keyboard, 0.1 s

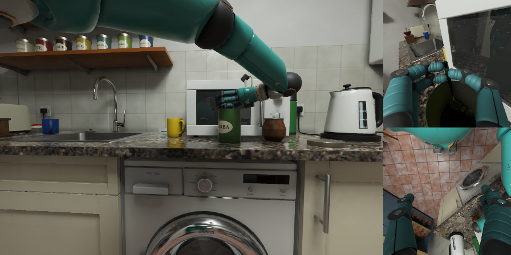R 146 -308 56, 0 100 0, -65 0 76, 126, tips 0 -75 146, 12 74 147, -12 74 147. L 108 -66 574, -79 19 58, 61 21 76, 3, tips 0 10 129, 12 -14 131, -12 -7 130. Camera 82, 0 5 100, 100 0 0

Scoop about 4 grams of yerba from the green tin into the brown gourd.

L> x3
